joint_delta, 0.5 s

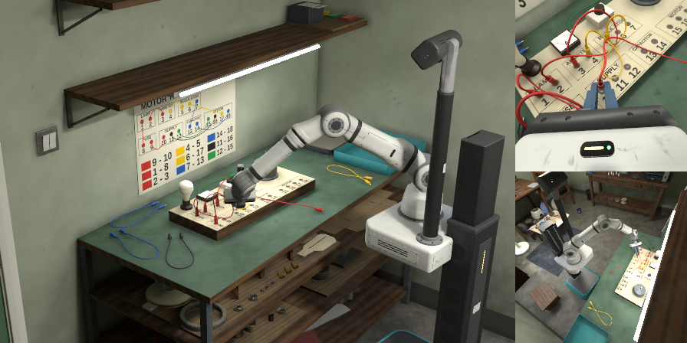R joints -53 53 78 -55 62 121, 581 425 90, 59 -41 -70, -57 -82 0, 12. Torso joints 522. Base. Camera -1267 2177 1337, 65 -65 -40, -71 -71 1

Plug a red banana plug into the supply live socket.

R501513499494492511488
